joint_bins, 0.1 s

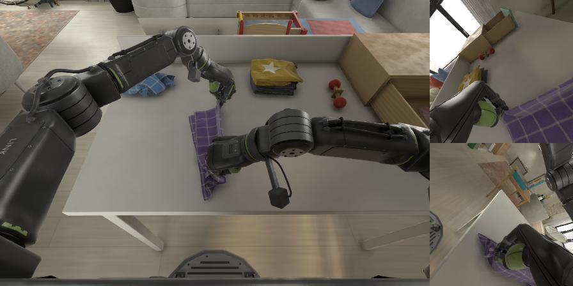R joints 68 41 -79 132 63 -60 -1, 336 -19 923, 21 0 -98, 4 100 1, 0, tips 15 41 125, 22 53 127, 2 50 126, -13 48 123, -28 49 110. L joints 81 11 -82 53 104 -61 -45, 595 -20 923, 0 1 -100, -19 98 1, 0, tips 9 -51 119, 21 -48 125, 4 -61 125, -12 -49 121, -27 -52 110. Torso joints 416. Base. Head 0 54. Camera 97 -1 1376, 59 0 -81, 0 -100 0

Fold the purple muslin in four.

125 133 127 128 127 132 123 1 128 128 128 128 128 128 128 128 128 128 128 128 128 128 128 126 124 128 123 127 130 127 0 128 128 128 128 128 128 128 128 128 128 128 128 128 128 128 128 128 128 128 128 128
